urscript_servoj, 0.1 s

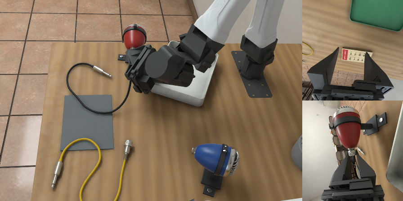R joints 28 10 137 -7 148 -59, 416 -295 76, 70 -59 -41, -47 5 -88, 18. L joints 0 26 75 80 89 1, 398 293 112, -2 -2 -100, -1 100 -2, 75. Camera 493 394 663, -14 -66 -74, -99 11 9
servoj([0.4969, 0.1728, 2.3945, -0.1150, 2.5868, -1.0355]) # right
rq_move(194) # right
servoj([0.0044, 0.4456, 1.3151, 1.3978, 1.5462, 0.0188]) # left
rq_move(0) # left

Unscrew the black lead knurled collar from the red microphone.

servoj([0.4519, 0.1915, 2.1513, 0.4338, 2.4009, -0.9488]) # right
rq_move(206) # right
